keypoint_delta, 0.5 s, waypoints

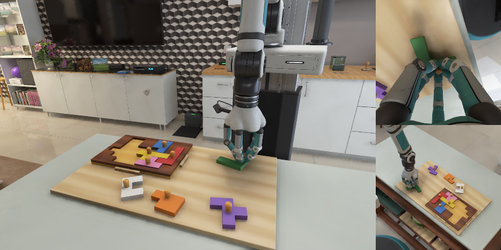R 144 335 570, 0 100 0, 98 0 -21, 12, tips 0 -13 148, 12 -4 148, 8 12 148, -8 11 148, -13 -4 148. Camera 376, -1 38 92, 100 3 0

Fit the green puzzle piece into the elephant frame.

R434444513515500507481501492t500514492i480506486m488484487r511485487l519506487
